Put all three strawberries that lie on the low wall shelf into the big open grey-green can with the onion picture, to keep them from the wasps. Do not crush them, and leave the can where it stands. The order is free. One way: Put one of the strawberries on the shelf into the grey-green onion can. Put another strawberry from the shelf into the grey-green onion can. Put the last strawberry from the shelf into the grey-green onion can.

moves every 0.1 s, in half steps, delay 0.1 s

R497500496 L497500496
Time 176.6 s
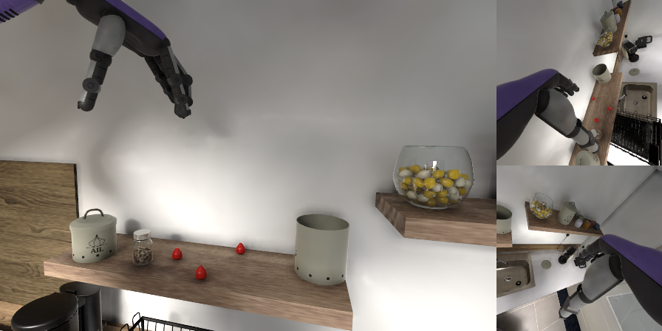C506 R568486267500600500586500552168t526482716i537682718m507683719r478684713l451681680e556445131 L439482396500600500415500448168t526519716i537318718m507317719r478316713l451319680e317483346

L495498497
hold
hold
hold
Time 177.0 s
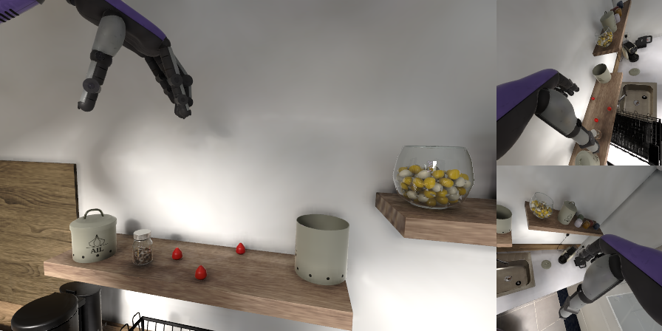C506 R568486267500600500586500552168t526482716i537682718m507683719r478684713l451681680e556445131 L439482396500600500415500448168t526519716i537318718m507317719r478316713l451319680e317483346

R495496497
hold
hold
hold
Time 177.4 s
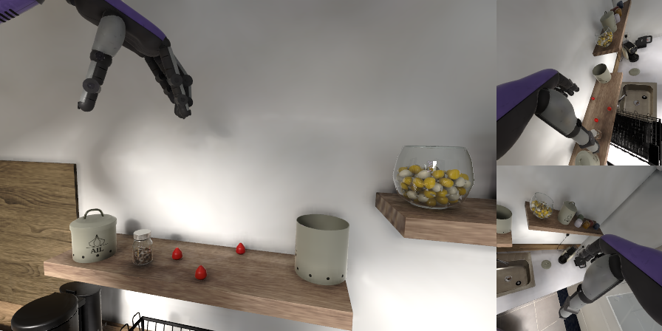C506 R568486267500600500586500552168t526482716i537682718m507683719r478684713l451681680e556445131 L439482396500600500415500448168t526519716i537318718m507317719r478316713l451319680e317483346

Lr500502500
Li502500500m501500500r500531501l501510505
Li504500500m503500500r501583481l505554510
Lm503500500r504604429l512602479
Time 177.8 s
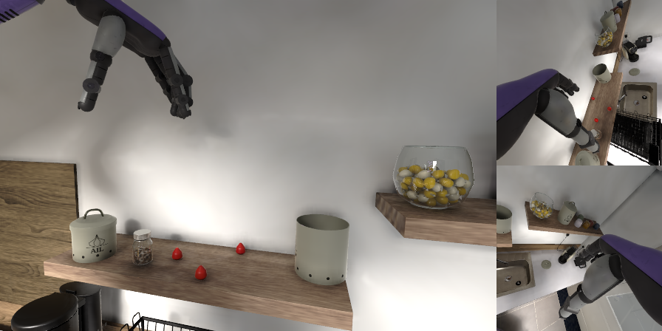C506 R568486267500600500586500552168t526482716i537682718m507683719r478684713l451681680e556445131 L439482396500600500415500448168t526518716i538318718m508317719r478341714l452328685e317483346

Li502499500m503500500r503568414l511594429
Lr502521434l504546420
Lr501501474l502504454
Lr501500492l500497486
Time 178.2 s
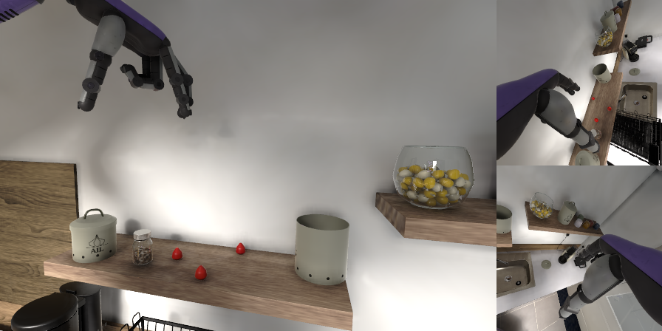C506 R568486267500600500586500552168t526482716i537682718m507683719r478684713l451681680e556445131 L439482396500600500415500448168t526519716i541317718m511317719r482430621l462434612e317483346

Lt500497501i500506501m500503500r501500497l501499496
L500510498t500489501i500515501m500512500
L504522497t500489501i501514500m500512500
L508538498t500488500i501511500m500512500
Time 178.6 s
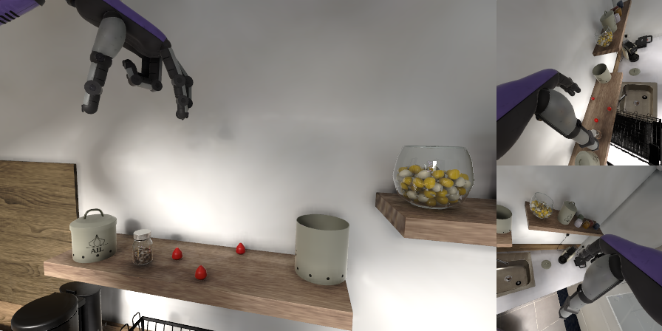C506 R568486267500600500586500552168t526482716i537682718m507683719r478684713l451681680e556445131 L440484396500600500415500448152t526508718i541332719m511328719r483430616l463432605e317485347

L513552501500498498500t500488500i500512500m500512500
L517566503t500487500i500513500m500512500
L518572500498498500500t500487500i500512500m500512500
L520574500t500488500i500512500m500512500
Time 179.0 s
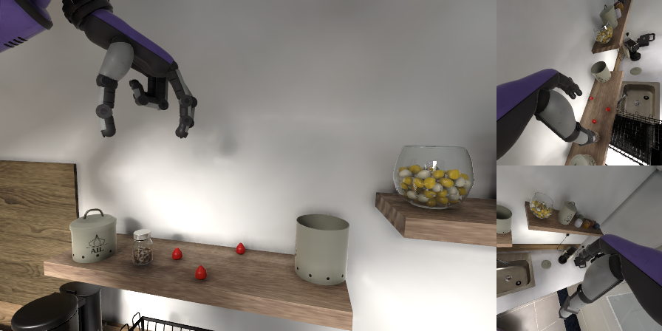C506 R568486267500600500586500552168t526482716i537682718m507683719r478684713l451681680e556445131 L444496397500600501415501447125t526495718i542346719m511341719r483430616l463432605e316492350

L520574500500498500500t500489500i500512500m500512500
L518576498t500489500i500512500m500512500
L516576499500498500500t500490500i500512500m500512500
L515576501t500490500i500512500m500512500
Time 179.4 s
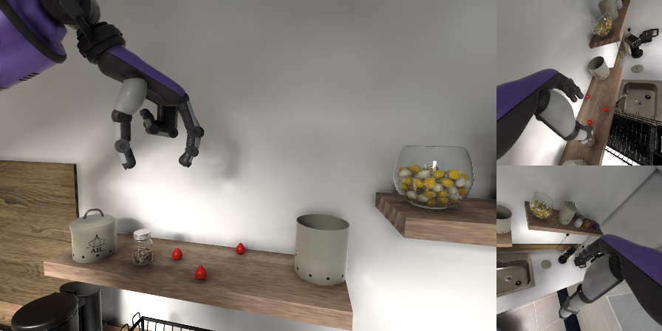C506 R568486267500600500586500552168t526482716i537682718m507683719r478684713l451681680e556445131 L450516397500600501417500445091t526478718i542364719m511359719r483430616l463432605e317506357

L515576501498498500500t500490500i500512500m500512500
L512578499498496500500t500490500i500512500m500512500
L510578500t500490500i500512500m500512500
L508580500498498502500t500490500i500512500m500512500e523536522
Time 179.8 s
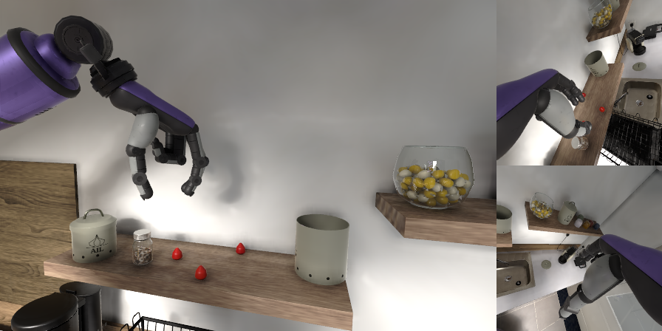C506 R568486267500600500586500552168t526482716i537682718m507683719r478684713l451681680e556445131 L456532398500600500418501443062t526465718i542380719m511376719r483430616l463432605e321523364

L508580500t500490500i500505500m500512500e529538522
L504570499t500490500i500505500m500505500
L500556498499500504500t500489500m500505500
L499542494t500497499i500503499m500503499r500500499l501500499
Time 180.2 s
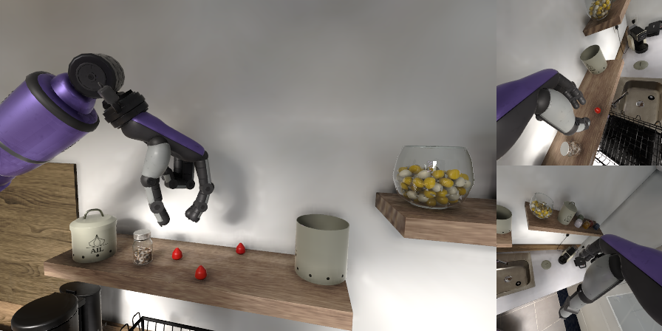C506 R568486268500600500586500552168t526482716i537682718m507683719r478684713l451681680e556445131 L460545399501600500419500441042t527454718i542387720m511386719r483430616l463432605e331543371

L505480485509504494500t501484496i499510498m500512497r500499496l501499496e429348456
L505520495507500494500t499500500i500501500m500501500r499500500l500500499e434368459
L493590508500494500500t501487497i499505498m500504498r500500498l500500498e447408464
L500622508t499505502i500495501m500495502r500500502l500500502
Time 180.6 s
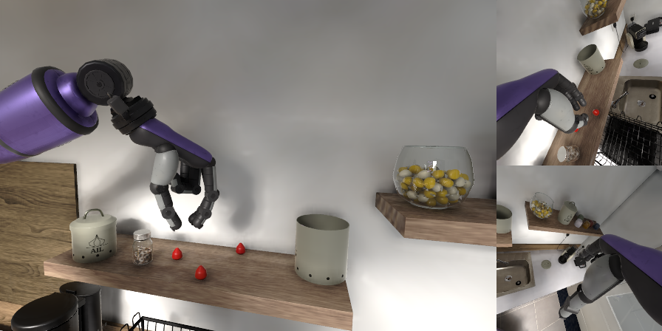C506 R568486266500600500586500552168t526481716i537682718m507683719r478684713l451681680e556445131 L464553398498600501419499442025t527444716i541393718m511392718r483430614l462432603e321523364

L504600509t500498500i500500501m500501500r500499500l501500500
L504552507t499506502i501495501m500496501r500500502l501500502
L500520498503498495500i500498500
L494506491m500498501
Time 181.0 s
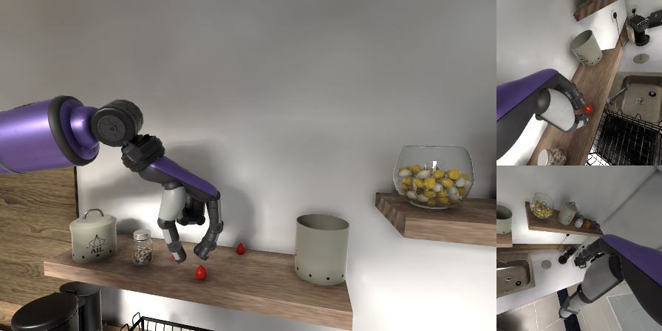C506 R568486268500600499586500552168t526481716i537682718m507683719r478684713l451681680e556445131 L467568400498600499419498441029t526445717i541390719m511390718r483430615l463432604e318519361

hold
L490500500502500498500
hold
L496502503
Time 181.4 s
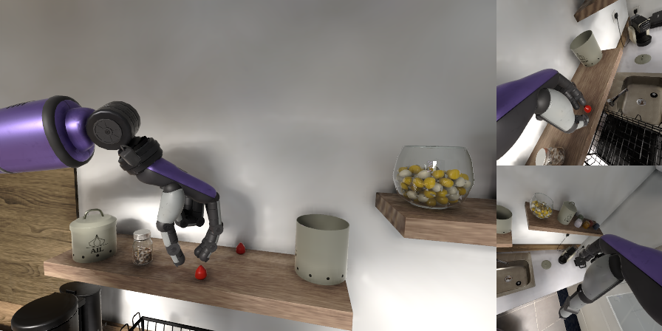C506 R568486267500600500586500552168t526481716i537682718m507683719r478684713l451681680e556445131 L466569399499600500420500440031t526447717i541389719m511389719r483430616l463432604e316517359

L504506501
L511518502
L513534503500500500500
L512542508500500498500t500497500i500502500m500503500
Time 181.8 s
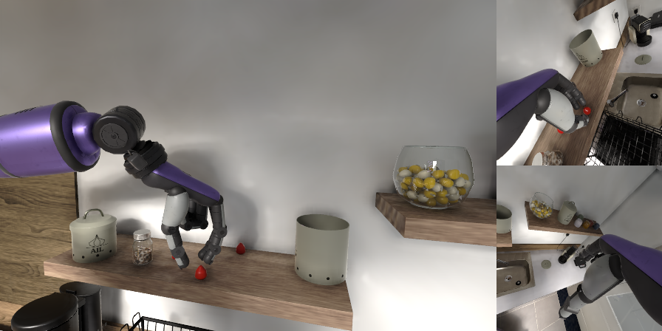C506 R568486267500600500586500552168t526481716i537682718m507683719r478684713l451681680e556445131 L469572400500600500420499440032t526447717i541389719m511389719r483430616l463432605e318520361

L505538505t500495500i500503500m500505500
L498526498i500504500m500505500
L493510495t500496500i500504500m500505500
Lt500497500i500504500m500505500
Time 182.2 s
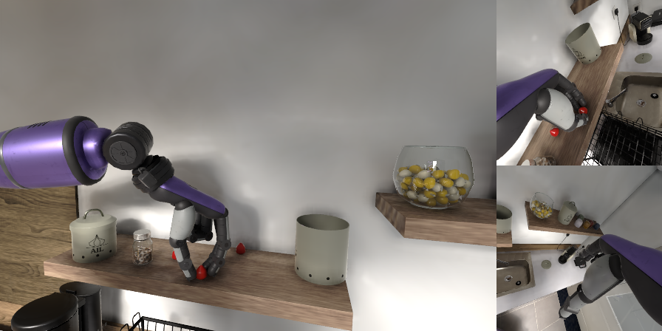C506 R568486267500600500586500552168t526481716i537682718m507683719r478684713l451681680e556445131 L471580401500600498420499440022t526442717i541393719m511394719r483430616l463432605e320522363

L493496497t500496500i500504500m500505500
Lt500501500i500504500m500500499
Li500501500m500499499
Lt500495499m500503499r500500498l500500498
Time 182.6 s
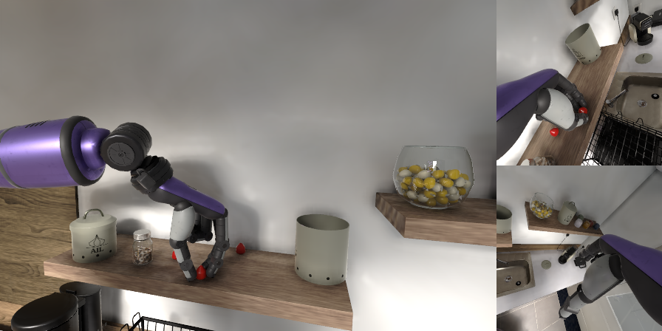C506 R568486267500600500586500552168t526481716i537682718m507683719r478684713l451681680e556445131 L472579401500600499420500440020t526443718i541397719m511396719r483430616l463432605e319521362

Li500499500r500500495l500499496
Lr500500495l501500495
L491498498i500501499r500500495l501499496
L491498498t500497499m500503499r500499496l500499496
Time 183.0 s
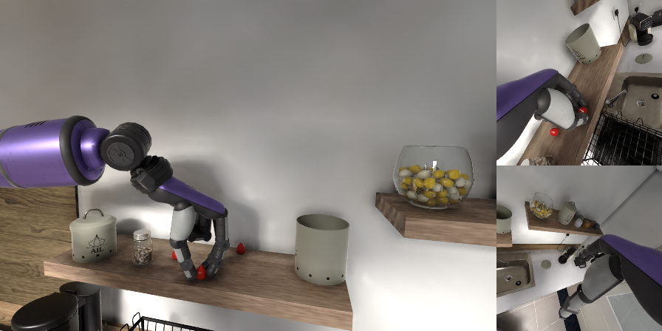C506 R568486267500600500586500552168t526481716i537682718m507683719r478684713l451681680e556445131 L471579401500600499420500440018t526440718i541396719m511397720r483430611l463431600e319521362

hold
Li500501500r499498498
hold
hold
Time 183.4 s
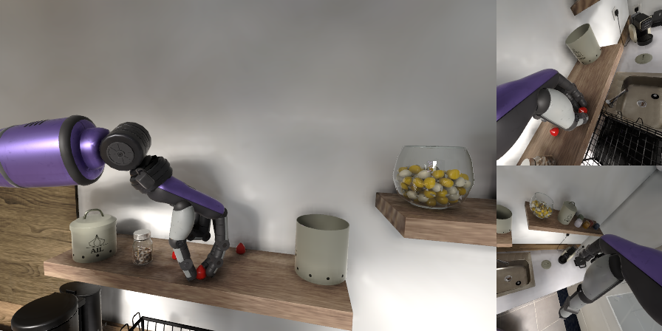C506 R568486267500600500586500552168t526481716i537682718m507683719r478684713l451681680e556445131 L471579401500600499420500440018t527441718i541396719m511398720r483428607l462430597e319520362

L493484497502500500500
L498468498
L504458499504500499500
L510460500e602662568
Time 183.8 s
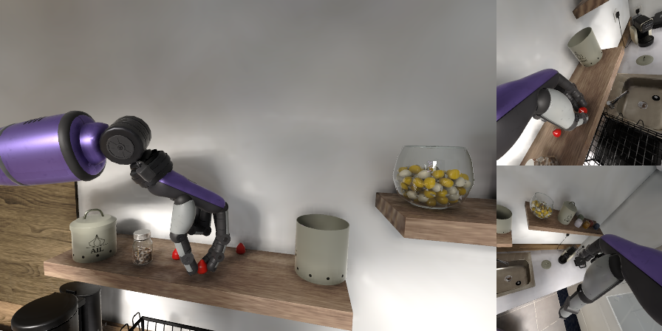C506 R568486267500600500586500552168t526481716i537682718m507683719r478684713l451681680e556445131 L472574401501600500421501439018t526441718i541396719m511398720r482428607l462430597e320522363

L518462500504502501500e627672571
L531460500504502501500e654672570
L545456499504502501500e680654566
L551454499504502501500e679616554
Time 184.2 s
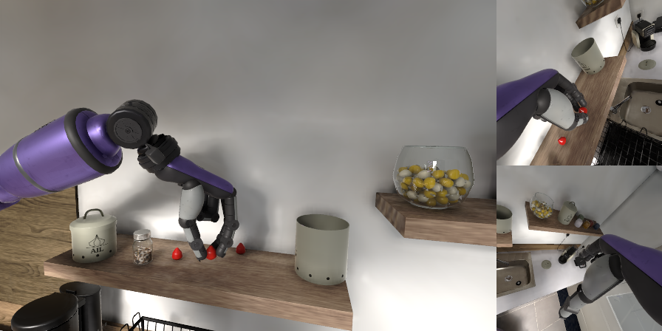C506 R568486268500600500586500552168t526481716i537682718m507683719r478684713l451681680e556445131 L480564402502600503421504439018t527441718i541397719m511398720r482428607l462430597e340548374

L560456495507502503500
L571450495509502502500
L581446497510502500500
L589448497512502499500
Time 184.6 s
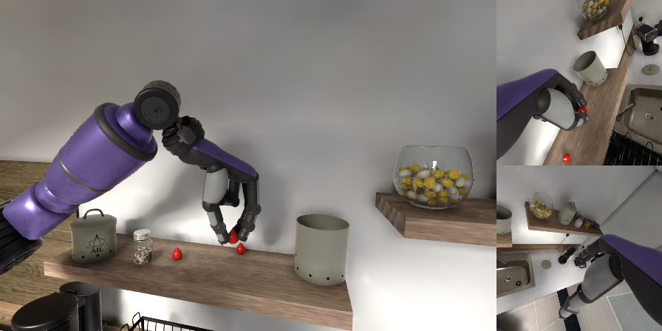C506 R568486267500600500586500552168t526481716i537682718m507683719r478684713l451681680e556445131 L493555402502600507420505440018t527441718i541397719m511398720r482428607l462430597e362557380

L593450497512502498500
L593452497513500495500
L594456499513500495500
L594460499513502495500
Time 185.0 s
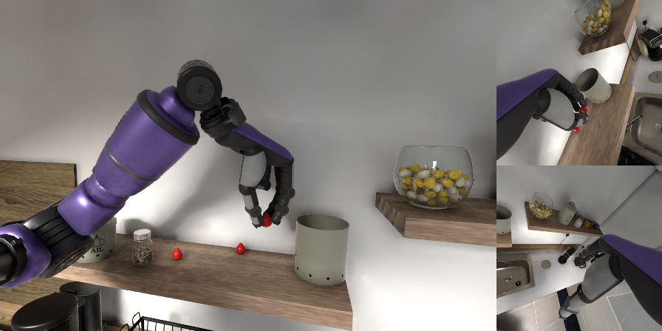C506 R568486267500600500586500552168t526481716i537682718m507683719r478684713l451681680e556445131 L513545403501599513420509440018t527441718i541397719m511398720r482428607l462430597e390556382

L595464504513502495500
L598468510513502493500
L593480515513502493500
L583498523513502493500e568500482
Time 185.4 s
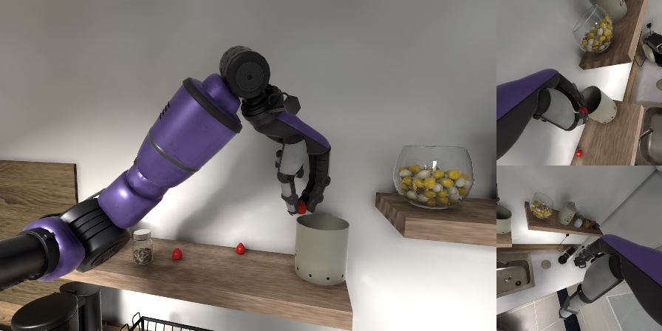C506 R568486267500600500586500552168t526481716i537682718m507683719r478684713l451681680e556445131 L537538406501598519419512442018t527441718i541396719m511398720r482428607l462430597e417549379

L561512528e544508487
L532520526509500492500
L510520516
hold
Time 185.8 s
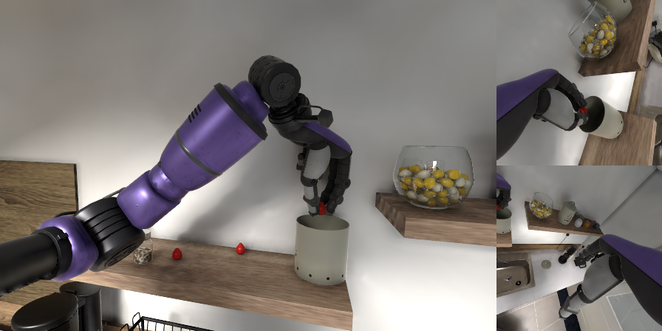C506 R568486267500600500586500552168t526481716i537682718m507683719r478684713l451681680e556445131 L547542412501597523419515443018t527441718i541396719m511398720r482428607l462430597e421550377

hold
hold
L499498496
hold
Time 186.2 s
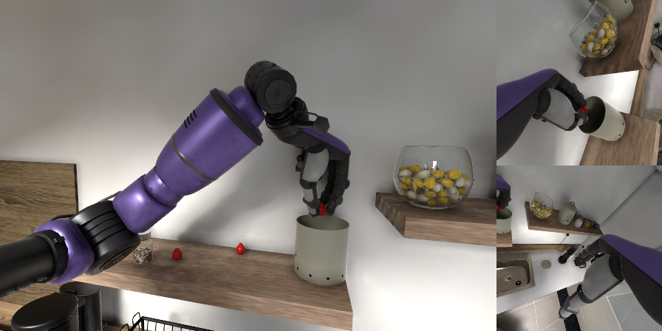C506 R568486267500600500586500552168t526481716i537682718m507683719r478684713l451681680e556445131 L547541412504597524420518443018t527441718i541396719m511398720r482428607l462430597e420551378

hold
L498498500
L498498498
hold
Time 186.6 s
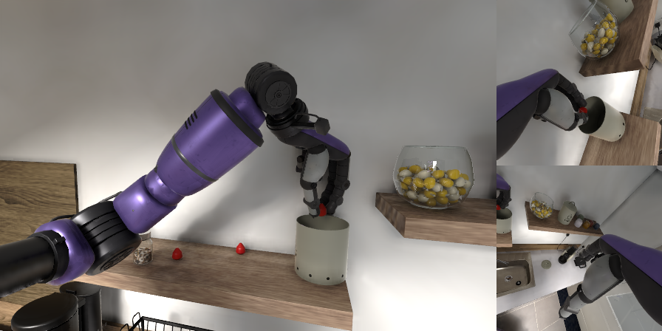C506 R568486267500600500586500552168t526481716i537682718m507683719r478684713l451681680e556445131 L547542413504597524420517443018t527441718i541396719m511398720r482428607l462430597e420551378

hold
hold
L497514496
L499532496
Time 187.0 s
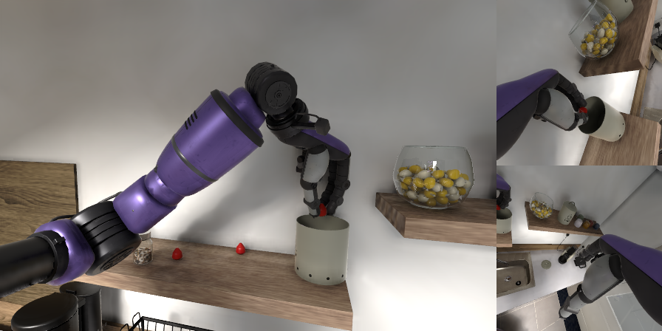C506 R568486267500600500586500552168t526481716i537682718m507683719r478684713l451681680e556445131 L547542412504597525420518443018t527441718i541396719m511398720r482428607l462430597e420551378

L499546496
L498548498
L497540496498500500500
L497526496t500498500r500500499
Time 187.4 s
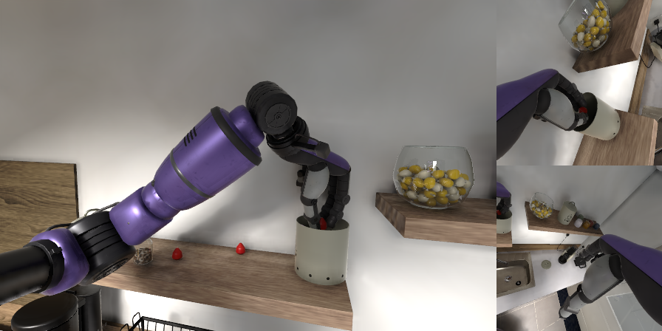C506 R568486267500600500586500552168t526481716i537682718m507683719r478684713l451681680e556445131 L547553412504597525420518443018t527441718i541396719m511398720r482428607l462430597e417557378

L497510496t500499500m500501500r500500499
L497500496t500501500i500499500m500499500r500500501
Lt500502500i500497500m500497500r500500501
Lt500502500i500497500
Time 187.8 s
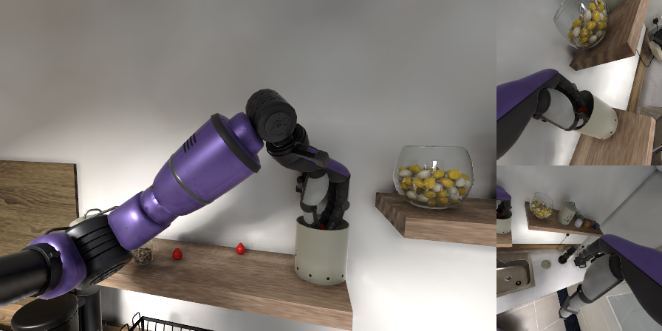C506 R568486267500600500586500552168t526481716i537682718m507683719r478684713l451681680e556445131 L547555412504597524420517443020t526442718i541396719m511397720r483428607l462430597e415559378

Li500499500m500498500
Lt500502500
hold
hold
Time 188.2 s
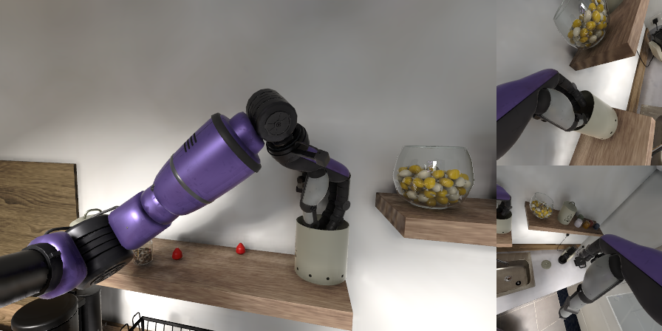C506 R568486267500600500586500552168t526481716i537682718m507683719r478684713l451681680e556445131 L547555412504597524420517443023t526443718i541394719m511395720r483428607l462430597e416559378

hold
hold
Lt501502500
L497496496
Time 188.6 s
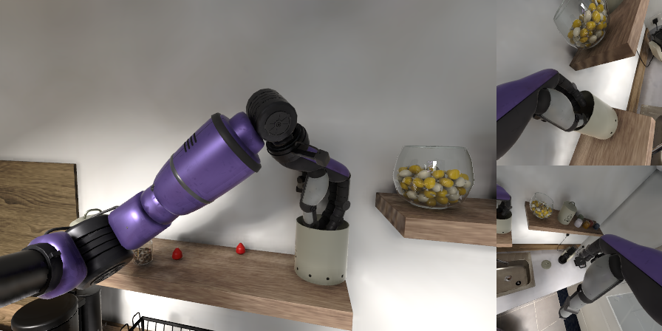C506 R568486267500600500586500552168t526481716i537682718m507683719r478684713l451681680e556445131 L547555412504597524420517443023t526443718i541394719m511395720r483428607l462430597e416559378

hold
Lm500499500
Lt500502500
hold
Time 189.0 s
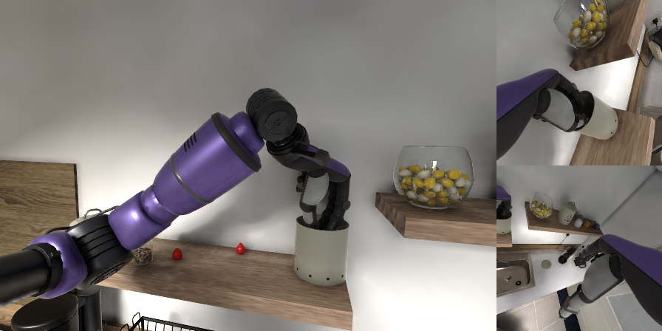C506 R568486267500600500586500552168t526481716i537682718m507683719r478684713l451681680e556445131 L547555412504597524420517443023t527444718i541394719m511395719r483428607l462430597e416558378

L495494497t500497500i500503500m500503500r500501509l501502508
L495480495t500496500
L492462491500498500500t499504500i500494500m500493500r500500504l500500503
L483440487498498500500t499507500i500491500m500490500r500500501l500500501
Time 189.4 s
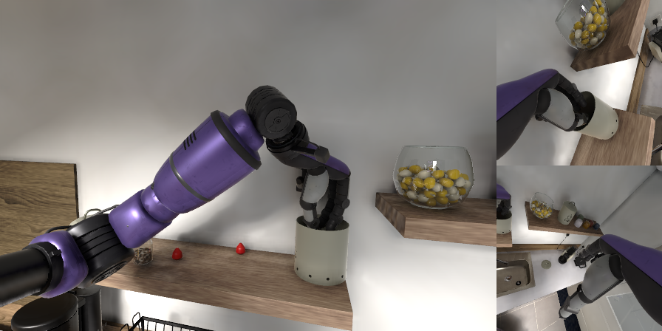C506 R568486267500600500586500552168t526481716i537682718m507683719r478684713l451681680e556445131 L547553411504597524420517443018t527441717i541397719m511397719r483429615l463432604e416558378

L470424484498498502500
L446422487496496503500t500502500m500498500l501500501e518454500
L423432492496494503500
L402458500495494503500
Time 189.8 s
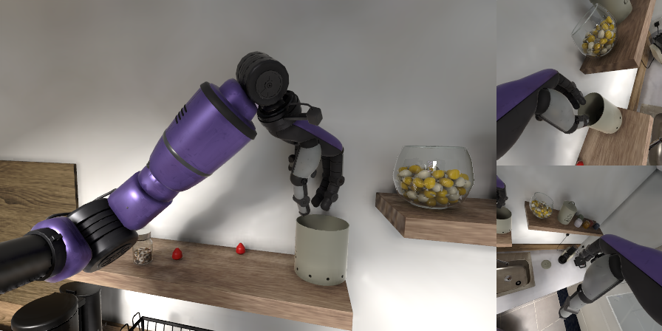C506 R568486267500600500586500552168t526481716i537682718m507683719r478684713l451681680e556446131 L536536408501597523422515440034t526448717i542388719m511388719r483429615l463432604e415548379

L395484506493496504500
L392508513493496504500
L393520516493494506500
L395528518491494506500
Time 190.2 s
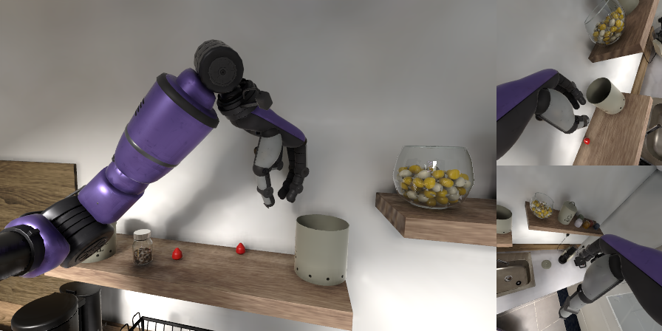C506 R568486267500600500586500552168t526481716i537682718m507683719r478684713l451681680e556445131 L516535410501598521423514438034t526448717i542388719m511388719r483429615l463432604e402549382

L397534518491494508500
L397540518491494508500
L400544519491494508500e430510496
L400544521491492508500e425504493
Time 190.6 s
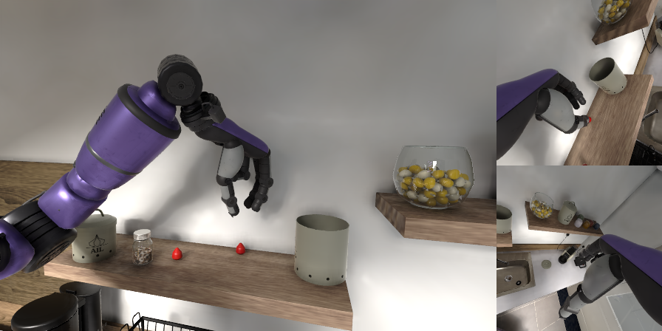C506 R568486267500600500586500552168t526481716i537682718m507683719r478684713l451681680e556445131 L492544414498599517426510434034t526448717i542388719m511388719r483429615l463432604e374553382

L398544521491492506500
L400544519491494506500
L404544518493494506500
L413540516495494505500
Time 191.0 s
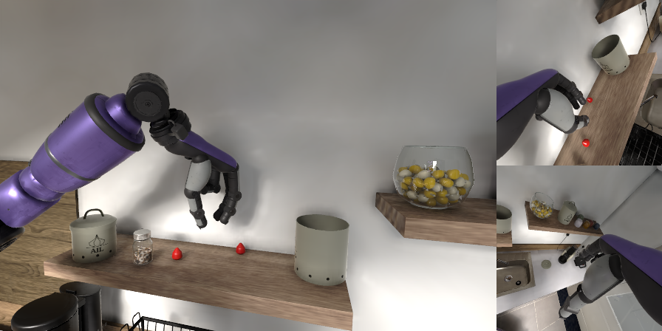C506 R568486267500600500586500552168t526481716i537682718m507683719r478684713l451681680e556445131 L474553417495599513428505431034t526448717i542388719m511388719r483429615l463432604e353550378

L423534514495494503500
L431528512
L435526512498496502500
L437526509498496500500e465470481
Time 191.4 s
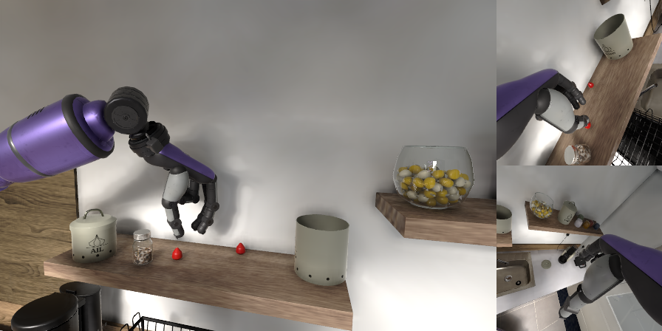C506 R568486267500600500586500552168t526481716i537682718m507683719r478684713l451681680e556445131 L459560420492599510430501429034t526448717i542388719m511388719r483429615l463432604e328535369

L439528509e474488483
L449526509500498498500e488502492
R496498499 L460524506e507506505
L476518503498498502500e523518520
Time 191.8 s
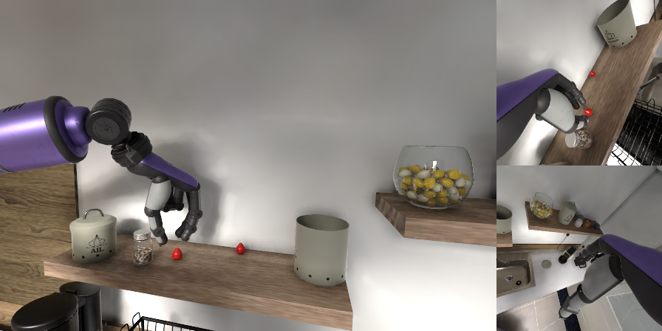C506 R568486267500600500585500552168t526481716i537682718m507683719r478684713l451681680e556445131 L448567422492599509431501427034t526448717i541388719m511388719r483429615l463432604e312521358

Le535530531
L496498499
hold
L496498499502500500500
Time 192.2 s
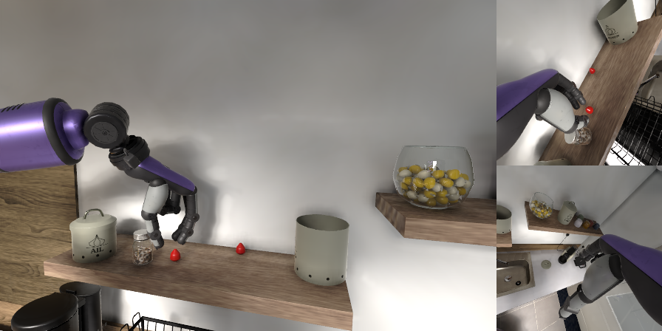C506 R568486267500600500586500552168t526481716i537682718m507683719r478684713l451681680e556445131 L446568422491599508432499427034t526448717i541388719m511388719r483429615l463432604e310518355

hold
hold
L494494483t500499500i500499500m500501500
L493492467t501496499i500501500m500502499r500500498l500500498
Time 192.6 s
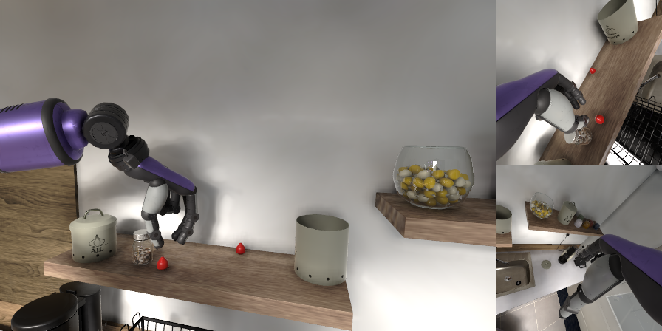C506 R568486267500600500586500552168t526481716i537682718m507683719r478684713l451681680e556445131 L446568422491599508432500427034t526448717i542387719m511388719r483429615l463432604e310518355

L492494455t500499500m500501500r500501500l501500500
L492498451t500498500i499500500m500501500r500500499l501500499
L493510465r500499496l501499497
L495524485t500501500i500501500m500499500r500500501l500500501
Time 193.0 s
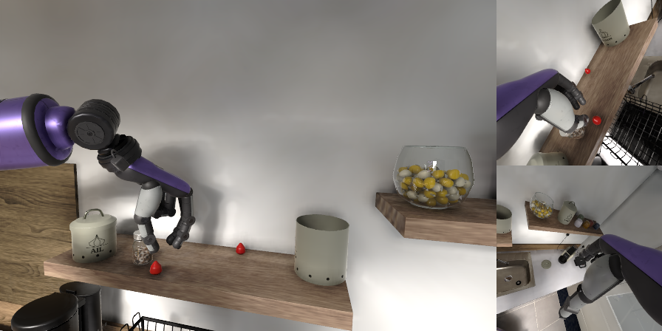C506 R568486267500600500586500552168t526481716i537682718m507683719r478684713l451681680e556445131 L445568413492599509432501427031t526446717i541388719m511390719r483430614l463432603e307515352

L497538496m500499500
L498542500t500497500i501502500m500504500
L496534499i500504500
L495522497m500505500
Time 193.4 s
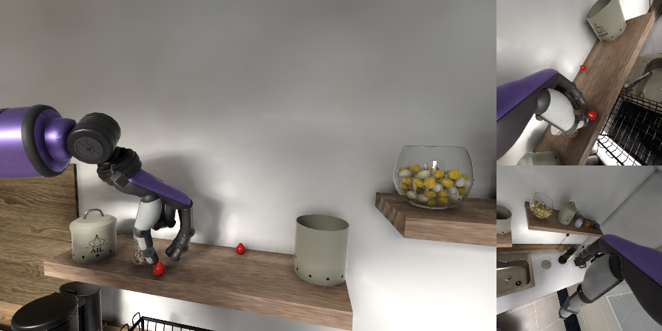C506 R568486268500600500586500552168t526481716i537682718m507683719r478684713l451681680e556445131 L445577412491599508432500427026t526444717i541390719m511393719r483430616l463432604e305514350

L495508497t500497500i500504500m500505500
Li500504500m500505500
Lt500497500i500504500m500505500
Lt500497500i500504500m500505500
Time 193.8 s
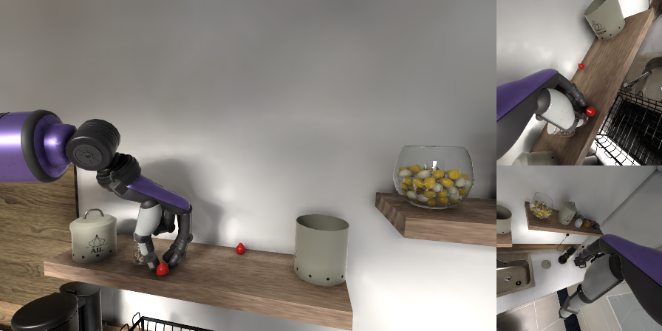C506 R568486267500600500586500552168t526481716i537682718m507683719r478684713l451681680e556445131 L445579412491599508432500427017t527441717i541396719m511399719r483430616l463432604e305513350

Lt500497500i500504500m500505500
Lt500497500i500504500m500505500
Lt500497500i500504500m500505500
Lt500497500i500504500m500505500
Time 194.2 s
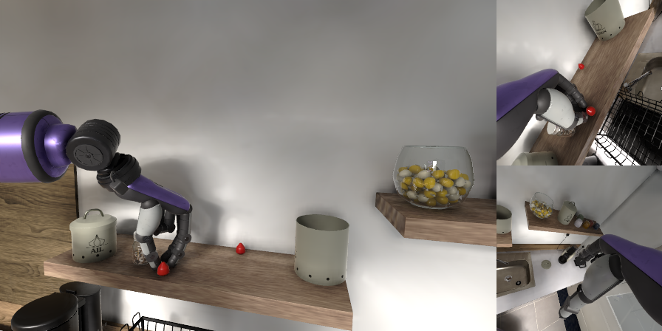C506 R568486267500600500586500552168t526481716i537682718m507683719r478684713l451681680e556445131 L445579412491599508432500427008t527437717i541401719m511405719r483430616l463432604e305513350

Lt500497500i500504500
Lt499496500i500505500
Lt499496500i500505500
Lt500496500i500504500
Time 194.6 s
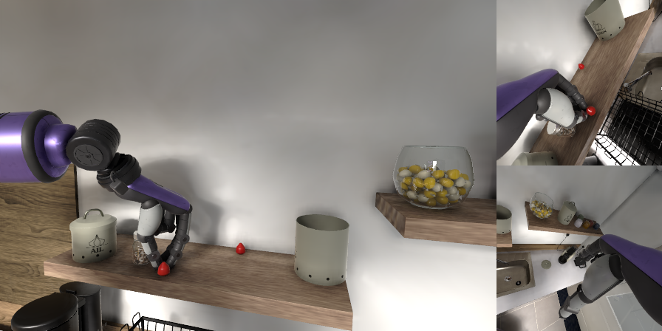C506 R568486267500600500586500552168t526481716i537682718m507683719r478684713l451681680e556445131 L445579412491599508432500427000t526433717i541406719m511409719r483430616l463432604e305513350

L496498501t500496500
Lt500496500
L496498499t500498499i500502499m500502499r500500498l500500499
Lr500500495l501499496
